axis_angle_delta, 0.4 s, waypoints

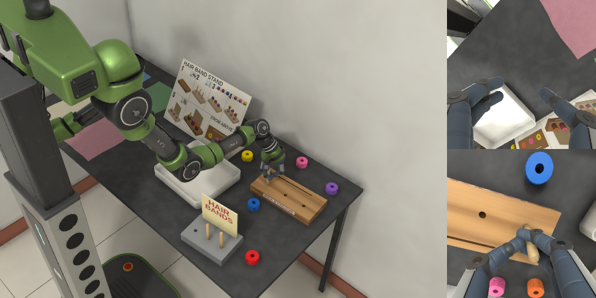R 622 -315 871, 0 0 -100, -43 90 0, 0, tips 0 -3 143, 12 2 145, -12 2 145. L 360 201 993, 0 0 -100, 71 71 0, 50, tips 0 34 145, 12 -33 146, -12 -33 146. Base. Camera -409 -1071 2214, 52 51 -69, 70 -71 0

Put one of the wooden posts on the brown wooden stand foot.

right position: -0.1 0.0 -0.4; rotation: 0.00 1.00 -0.01 0.2; thumb: 0.0 0.9 -0.5; index: 0.0 -0.7 -0.4; middle: 0.0 -0.8 -0.4
left position: -0.1 0.0 0.0; rotation: -0.92 -0.39 0.04 0.2; gripper: 5.0; thumb: 0.0 -0.1 0.0; index: 0.0 0.0 0.0; middle: 0.0 0.0 0.0
base: 0.0 0.0 0.0
